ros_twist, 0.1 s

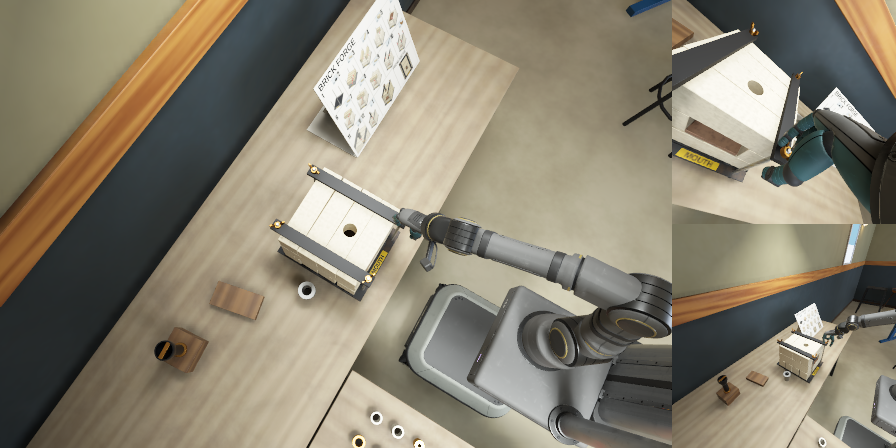R 513 -38 239, 0 0 -100, 97 -26 0, 22, tips 13 13 104, 13 59 105, 6 36 62. Base. Camera 523 282 1243, 14 -23 -96, -86 -51 0

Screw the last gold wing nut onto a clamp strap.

twist: {linear: {x: -0.016, y: -0.071, z: 0.002}, angular: {x: 0.00, y: 0.00, z: 0.00}}
gripper: {position: 0.025}
thumb: {thumb_x: 0.000, thumb_y: 0.000, thumb_z: 0.000}
index: {index_x: -0.001, index_y: 0.015, index_z: 0.000}
middle: {middle_x: 0.000, middle_y: 0.000, middle_z: 0.000}
cmd_vel: {linear: {x: 0.000, y: 0.000}, angular: {z: 0.00}}
